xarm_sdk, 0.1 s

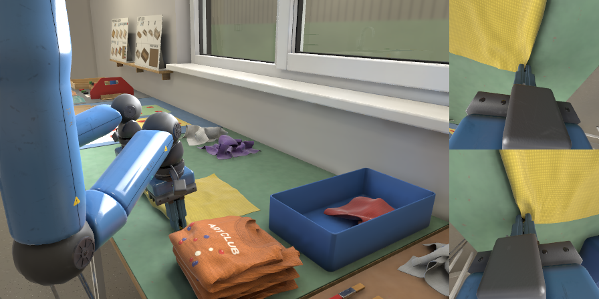R 337 -26 794, 12 0 -99, 99 0 12, 7. L 334 196 798, 12 0 -99, -99 0 -12, 2. Base. Camera 41 -688 1209, 51 80 -32, 84 -54 0
right.set_servo_cartesian([336.6, -25.8, 794.3, 173.0, -0.3, 89.9])
right.set_gripper_position(63)
left.set_servo_cartesian([334.2, 196.3, 798.5, -173.2, 0.0, -90.2])
left.set_gripper_position(22)
base.move(0.0, 0.0, 0.0)

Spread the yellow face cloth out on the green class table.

right.set_servo_cartesian([338.0, -26.9, 798.4, 167.5, -0.2, 89.9])
right.set_gripper_position(41)
left.set_servo_cartesian([335.6, 196.4, 802.5, -167.2, 0.2, -90.2])
left.set_gripper_position(0)
base.move(0.1, 0.2, 0.0)
